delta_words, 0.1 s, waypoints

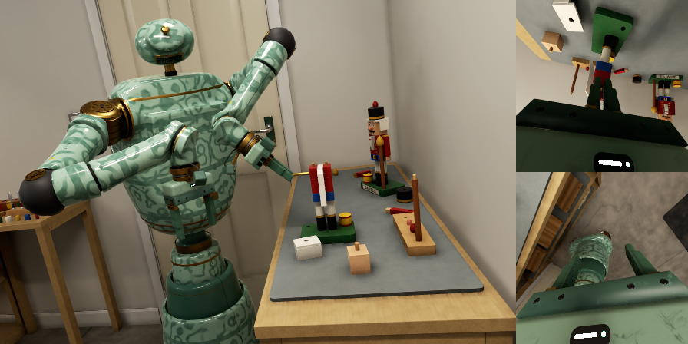R -197 313 868, -1 100 1, -72 0 -69, 81. L 42 259 1009, 69 71 -13, 18 0 98, 6. Base. Camera 1255, -4 23 97, 99 15 0

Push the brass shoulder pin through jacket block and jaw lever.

R right 0 tipright 1 L right 7 up 1 near 1 tipaway 0 close 6 B500500500
